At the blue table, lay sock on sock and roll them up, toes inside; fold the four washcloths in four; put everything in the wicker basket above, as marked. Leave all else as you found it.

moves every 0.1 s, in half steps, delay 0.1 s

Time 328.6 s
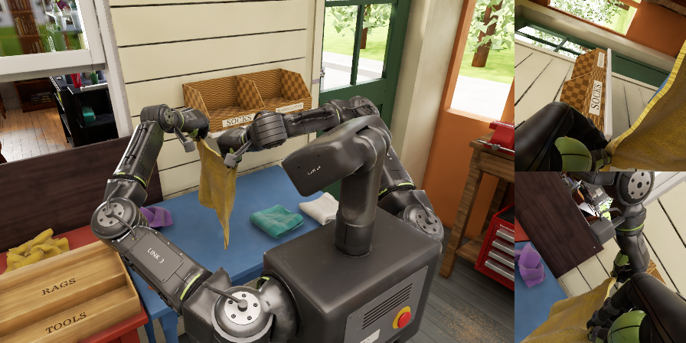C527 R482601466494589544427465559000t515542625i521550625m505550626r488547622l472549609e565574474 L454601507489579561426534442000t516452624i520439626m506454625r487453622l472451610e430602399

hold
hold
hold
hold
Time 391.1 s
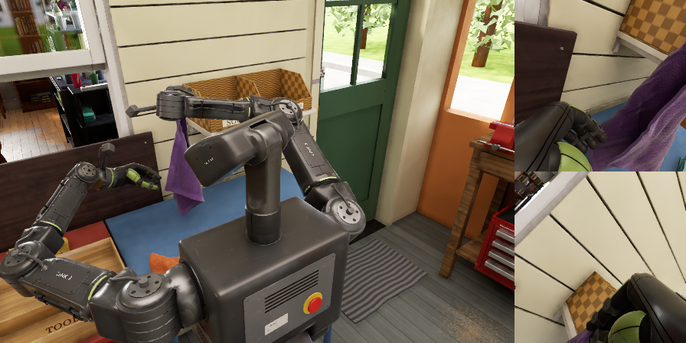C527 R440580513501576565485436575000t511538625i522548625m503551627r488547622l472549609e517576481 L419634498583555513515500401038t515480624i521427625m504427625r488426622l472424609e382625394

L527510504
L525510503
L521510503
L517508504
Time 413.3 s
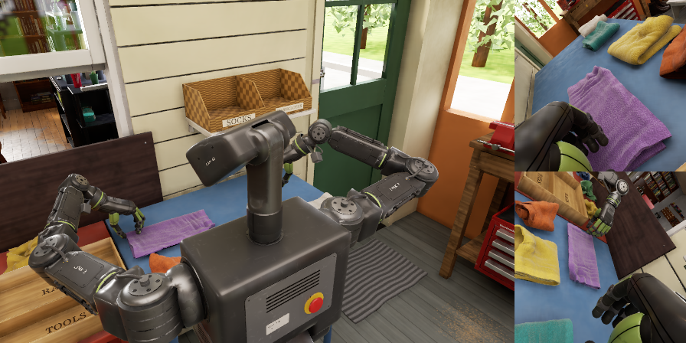C527 R513636502486597517401486498028t515525624i521568625m504568625r487568621l473571609e608616468 L397671482510599499410509458028t515475624i521432625m504432625r487431622l472429609e388629405

L495522496
L498514497502500499500
L499506498
hold
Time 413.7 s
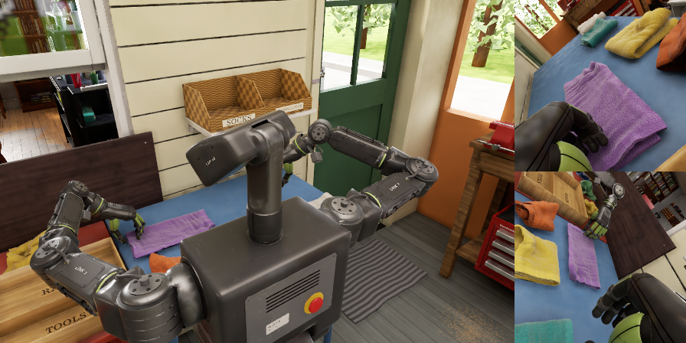C527 R513636502486597517401486498028t515525624i521568625m504568625r487568621l473571609e608616468 L397675482512599500410510458028t515475624i521432625m504432625r487431622l472429609e389631404

L499498498
hold
L501498497
L501500497
L501502497
L501502497
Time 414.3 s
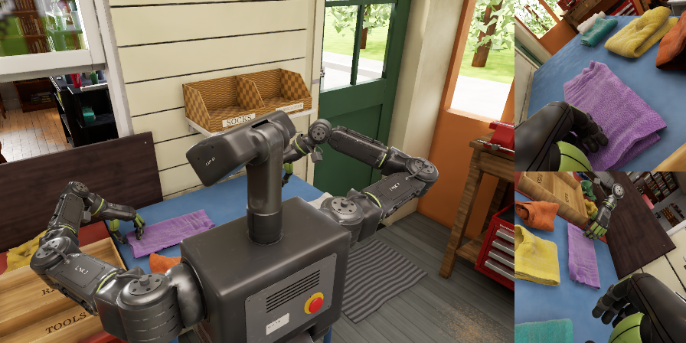C527 R513636502486597517401486499028t515525624i521568625m504568625r487568621l473571609e608616468 L397676482511599500410510458028t515475624i521432625m504432625r487431622l472429609e389631404

L501502497
hold
L499500498
hold
hold
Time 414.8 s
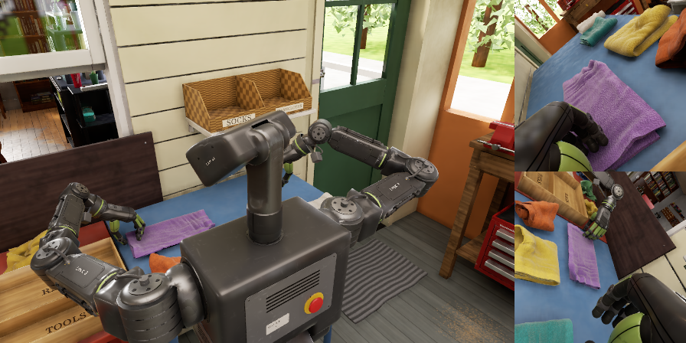C527 R513636502486597517401486499028t515525624i521568625m504568625r487568621l473571609e608616468 L397676482511599500410510458028t515475624i521432625m504432625r487431622l472429609e389631404

hold
L501500497
L501502497
hold
L501502497
hold
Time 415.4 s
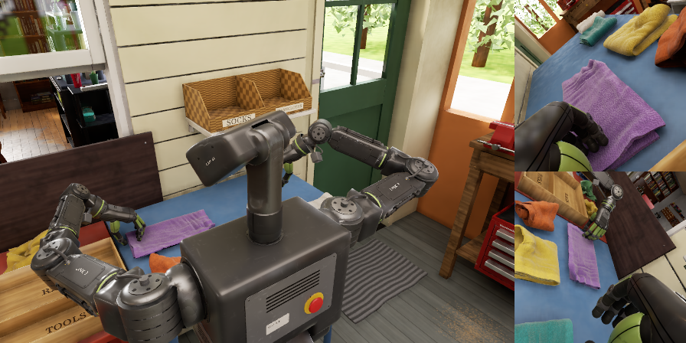C527 R513636502486597517401486498028t515525624i521568625m504568625r487568621l473571609e608616468 L397677482511599500410510458028t515475624i521432625m504432625r487431622l472429609e389631404

L500502496
hold
L499500498
hold
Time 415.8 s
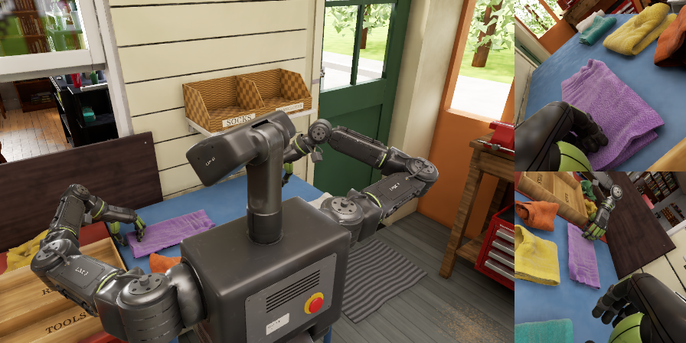C527 R513636502486597517401486498028t515525624i521568625m504568625r487568621l473571609e608616468 L397678482511599500410510458028t515475624i521432625m504432625r487431622l472429609e389632404

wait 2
L501500497
L501502497
hold
L501502497
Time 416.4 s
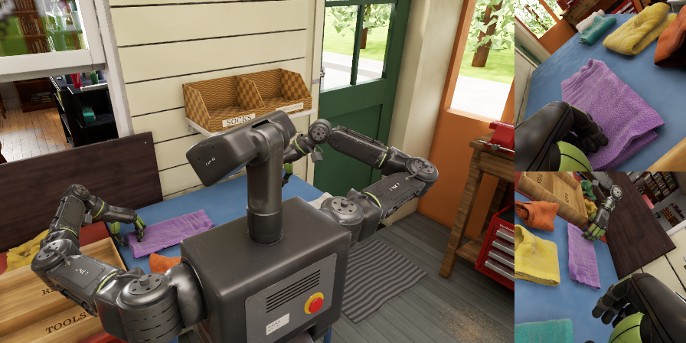C527 R513636502486597517401486499028t515525624i521568625m504568625r487568621l473571609e608616468 L397678482512599500410510458028t515475624i521432625m504432625r487431622l472429609e389632404

L501504497m500500501
hold
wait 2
Lt500495500i500504500m500505500r500506500l500505500
hold
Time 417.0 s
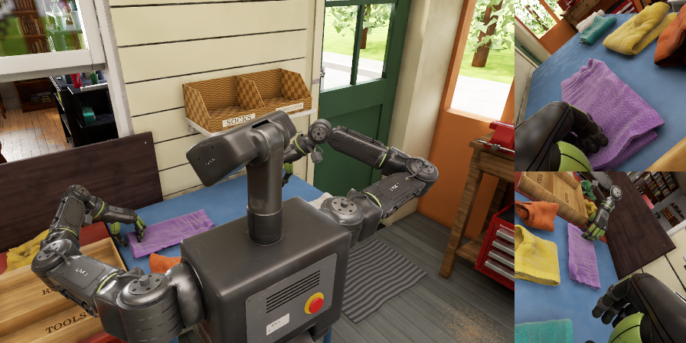C527 R513636502486597517401486498028t515525624i521568625m504568625r487568621l473571609e608616468 L397678482512599500410511458027t515475624i521432625m504432625r487431622l472429609e389632404

Lt500495500i500504500m500505500r500506500l500505500
L498504497t500496500i500505500m500505500r500506500l500505500
Lt500496500i500505500m500505500r500506500l500505500
Lt500495500i500505500m500506500r500506499l500505500
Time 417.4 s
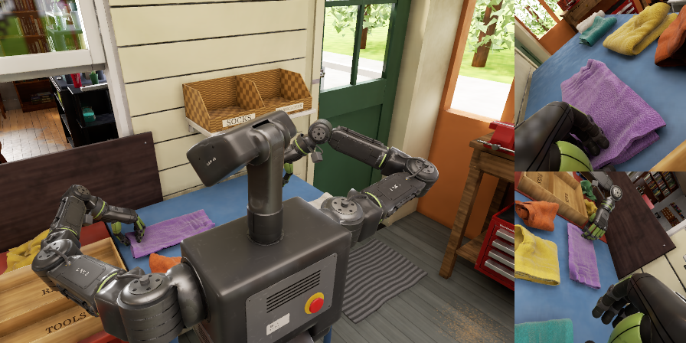C527 R513636502486597517401486499028t515525624i521568625m504568625r487568621l473571609e608616468 L397678482512599500410511458017t515469625i521437626m504438626r487439622l472437609e389632404

Lt500495500i500506500m500506500r500506499l500505500
Lt500495500i500506500m500506500r500506500l500505500
Lt500494500i500507500m500506500r500505500l500505500
Lt500494499i500507499m500501499r500505500l500505500
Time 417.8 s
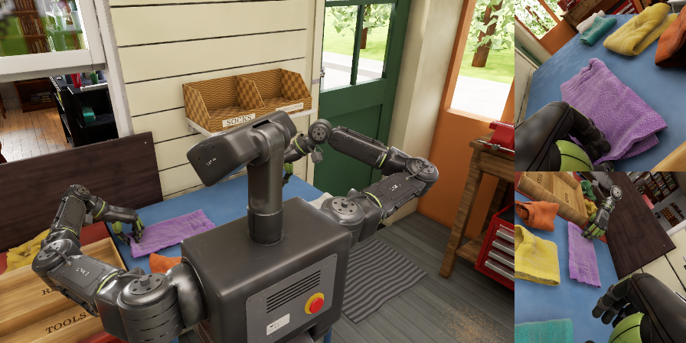C527 R513636502486597517401486499028t515525624i521568625m504568625r487568621l473571609e608616468 L397678482512599500410511458008t515465625i521442626m504442626r487446622l472442609e389632404

Lt501494500i500508499r500506500l500505500
Lt501493499m500500499l500505500
Li500504499l500504500
L497506495t502485495i499511496m500504499r501501499
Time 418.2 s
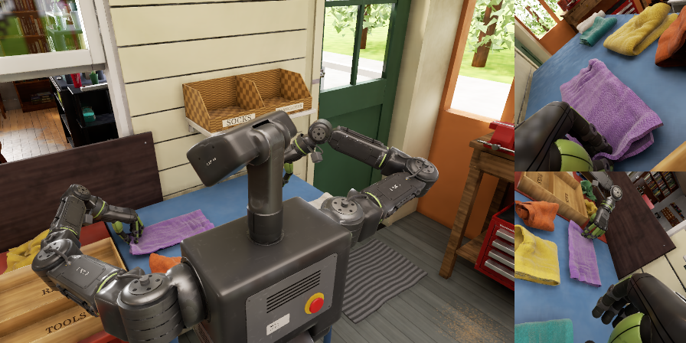C527 R513636502486597517401486499028t515525624i521568625m504568625r487568621l473571609e608616468 L397678482512599500410511458003t514462626i521445627m504443625r487452622l472449609e389632404

L497504495t503474489i498517493m500508497
Lt505465483i498521491m500510496
Lt505465483
Lm501509496
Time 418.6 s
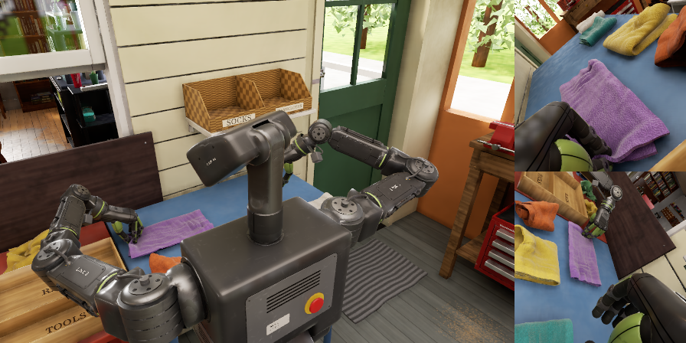C527 R513636502486597517401486498028t515525624i521568625m504568625r487568621l473571609e608616468 L397678482512599500410511458001t514461625i520447626m503444625r488453621l472451609e389632404

L498506497
hold
hold
L498504497
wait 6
L500500496
L501496497499500503500
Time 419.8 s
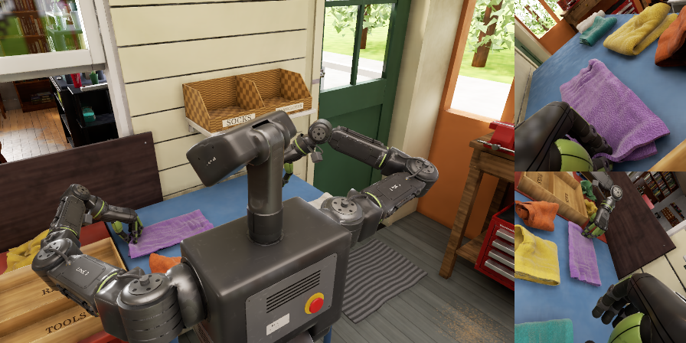C527 R513636502486597517401486499028t515525624i521568625m504568625r487568621l473571609e608616468 L397678482512599500410511458000t514461625i521446627m504444625r488453621l472451609e389632405

L503486498500500504500
L506476498502498506500
L508468502503498508500
L513462506504496510500
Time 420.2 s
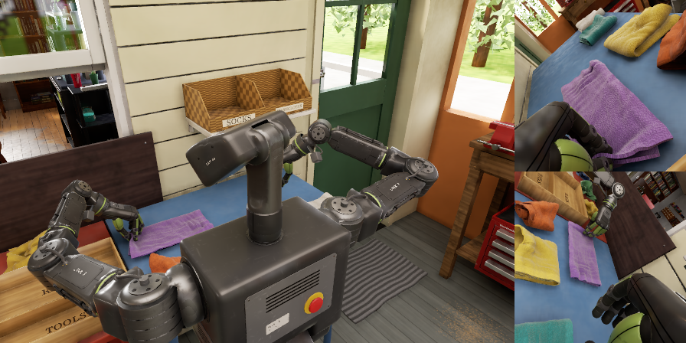C527 R513636502486597517401486498028t515525624i521568625m504568625r487568621l473571609e608616468 L398674482508600500410507458000t515460625i521446627m504445625r488453621l472451609e388631403

L520458509505496511500
L525456510504498514500
L533454515505498516500
L537456517505496516500
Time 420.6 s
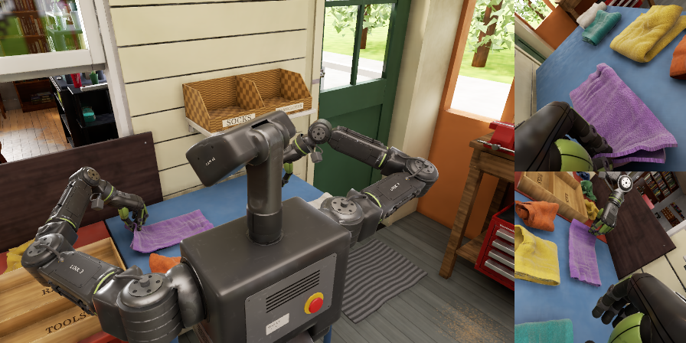C527 R513636502486597517401486498028t515525624i521568625m504568625r487568621l473571609e608616468 L402666485498600504410500456000t515461625i521446627m504445625r488453621l472451609e387627402

L538464519504496517500
L541472519502498515500e510470515
L546476523502498515500
L548478524504498517500
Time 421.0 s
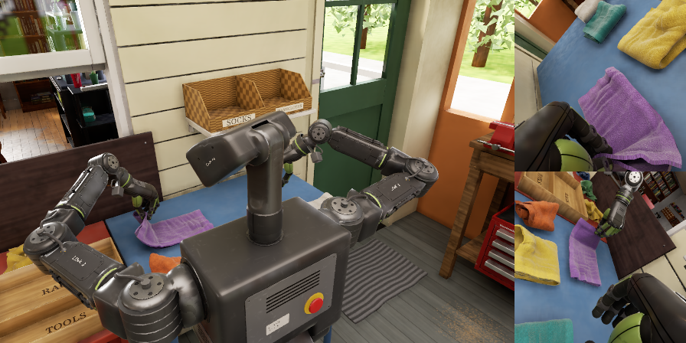C527 R513637502486597517401486499028t515525624i521568625m504568625r487568621l473571609e608616468 L411659490486599506412490454000t515461625i521446627m504445625r488453621l472451609e388621405

L551482524504498517500
L548488524502498515500
L548494524502498515500
L549500525502500518500
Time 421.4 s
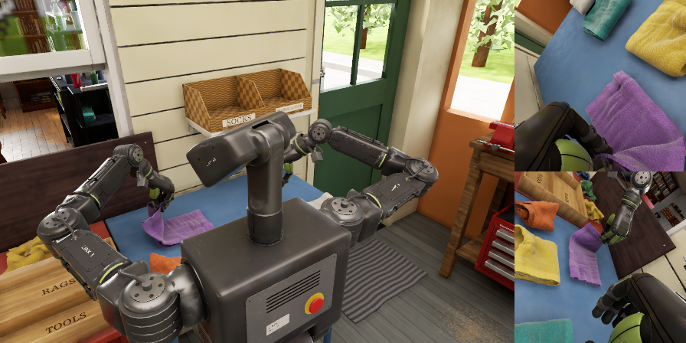C527 R513636502486597517401486499028t515525624i521568625m504568625r487568621l473571609e608616468 L421656496474596507415480452000t515461625i521446627m504445625r488453621l472451609e393616411

L549506525500500519500
L549512525500500519500
L548518524498502520500
L545520521498502520500e549490540
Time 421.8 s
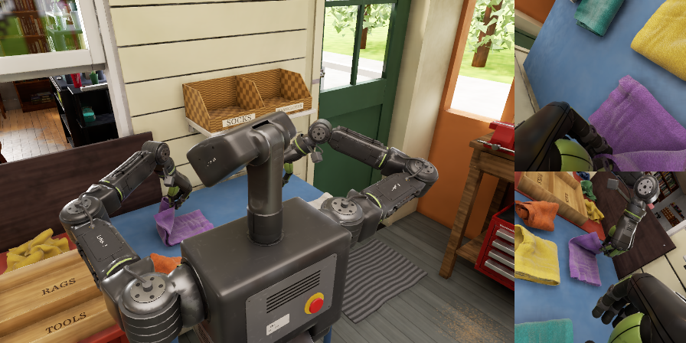C527 R513636502486597517401486499028t515525624i521568625m504568625r487568621l473571609e608616468 L431658502460592507418468452000t515461625i521447627m504445625r488453621l472451609e401614420

L542524521499502517500e547492532
L538526519500502512500
L533528515499502510500
L527524513499502510500
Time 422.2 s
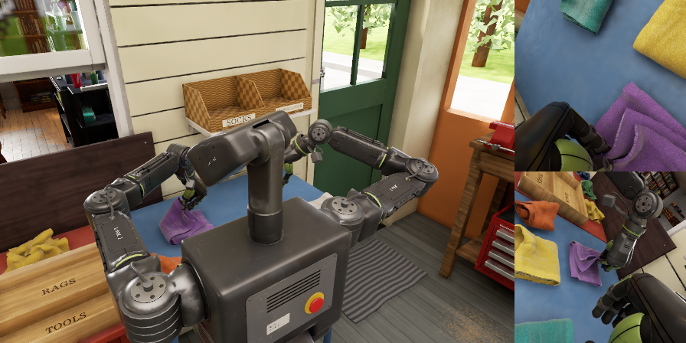C527 R513637502486597517401486499028t515525624i521568625m504568625r487568621l473571609e608616468 L440664507450586506422458454000t515461625i521447626m504445625r488453621l472451609e411613427

L523522509500502507500
L518516505502502506500
L511512502
L507508503499500503500
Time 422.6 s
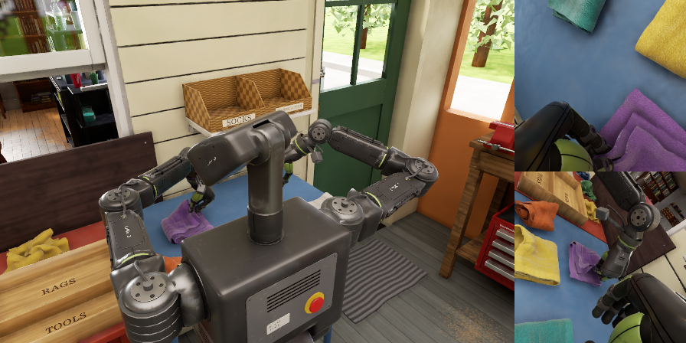C527 R513636502486597517401486499028t515525624i521568625m504568625r487568621l473571609e608616468 L444668509445583507424454455000t515461625i521447626m504445625r488453621l472451609e417614431

hold
L501500497
hold
hold
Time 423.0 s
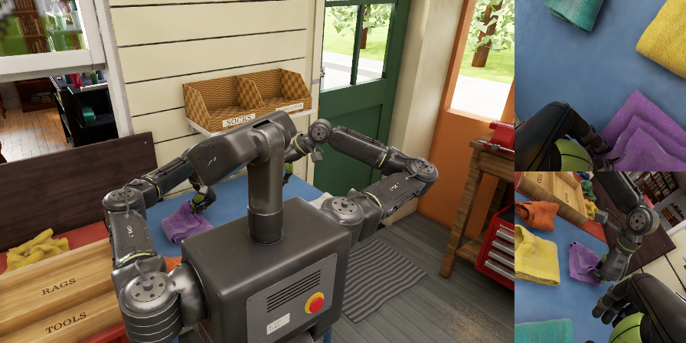C527 R513636502486597517401486498028t515525624i521568625m504568625r487568621l473571609e608616468 L445669510445583506424453455000t515461625i521447626m504445625r488453621l472451609e419615431

L509498499497494499500
L517502501494488499500
L523508502493484500500
L522512500492482498500
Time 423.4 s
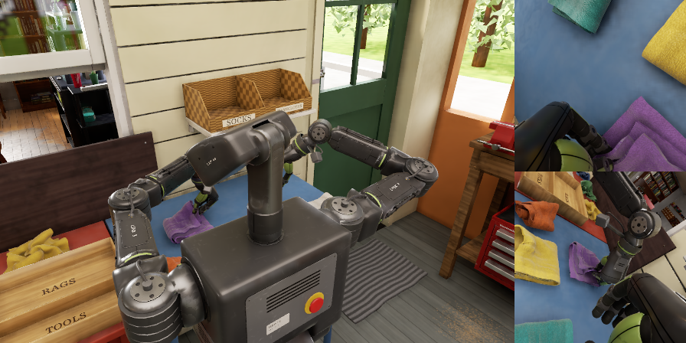C527 R513636502486597517401486498028t515525624i521568625m504568625r487568621l473571609e608616468 L447670510445583501427452452000t515461625i521447626m504445625r488453621l472451609e421615433

L516514499492484498500
L511514498493488497500
hold
L501500497500498500500
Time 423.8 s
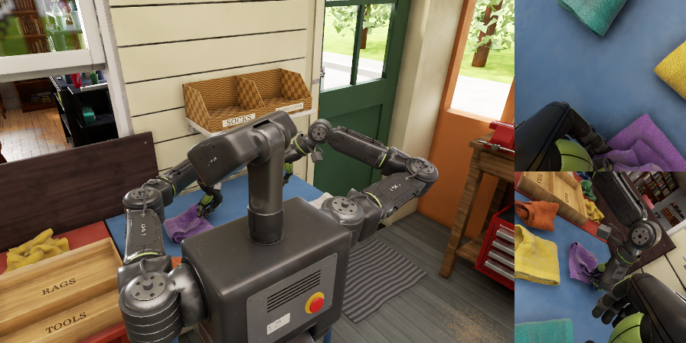C527 R513637502486597517401486499028t515525624i521568625m504568625r487568621l473571609e608616468 L451674510447584490431450447000t514461625i521447626m504445625r488453621l472451609e429617436

hold
hold
L504498500502500499500
L508498505503500498500
L509498506505500497500
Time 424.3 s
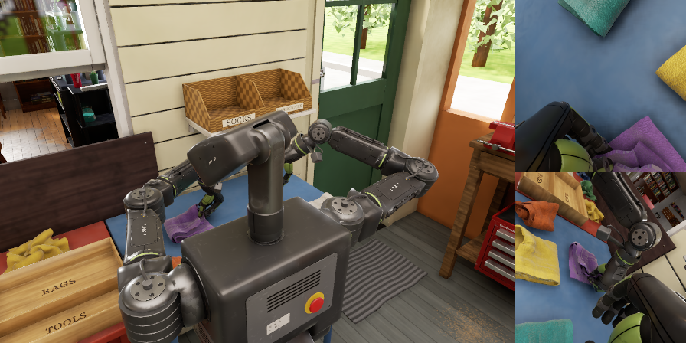C527 R513636502486597517401486498028t515525624i521568625m504568625r487568621l473571609e608616468 L452674510447584490431451447000t514461625i521447626m504445625r488453621l472451609e429617436

L509496504
L506496501
L502498499502500499500
hold
